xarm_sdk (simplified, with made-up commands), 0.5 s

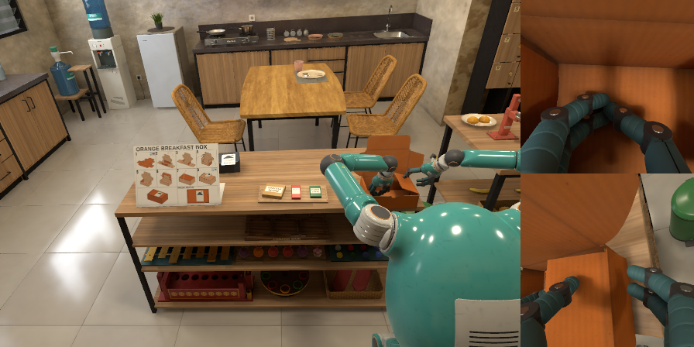R 613 -101 893, 51 38 -78, -4 -89 -46, 56, tips 0 -42 147, 12 31 147, -12 31 146. L 603 58 822, 35 -1 -94, -2 -100 0, 0, tips 0 4 146, 12 -6 146, -12 -4 144. Base. Camera -726 521 1813, 84 6 -54, 3 -100 -6
right.set_servo_cartesian([613.0, -100.6, 893.3, -149.5, -25.8, -16.7])
right.set_gripper_position(376)
right.move_thumb(0.0, -41.9, 146.6)
right.move_index(11.5, 30.9, 146.6)
right.move_middle(-11.5, 31.1, 146.5)
left.set_servo_cartesian([602.6, 58.2, 821.8, -179.9, -20.2, -1.3])
left.set_gripper_position(0)
left.move_thumb(0.0, 4.3, 145.5)
left.move_index(11.5, -5.8, 146.2)
left.move_middle(-11.5, -3.6, 144.4)
base.move(0.0, 0.0, 0.0)

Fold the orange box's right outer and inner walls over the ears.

right.set_servo_cartesian([614.3, -96.9, 885.9, -152.4, -28.0, -15.3])
right.set_gripper_position(294)
right.move_thumb(0.0, -29.2, 145.1)
right.move_index(11.5, 31.5, 146.6)
right.move_middle(-11.5, 31.2, 146.5)
left.set_servo_cartesian([600.7, 56.6, 812.9, -180.2, -19.8, -1.2])
left.move_thumb(0.0, 2.4, 144.3)
left.move_index(11.5, -4.9, 145.9)
left.move_middle(-11.5, -2.2, 145.6)
base.move(-0.1, -0.1, 0.0)
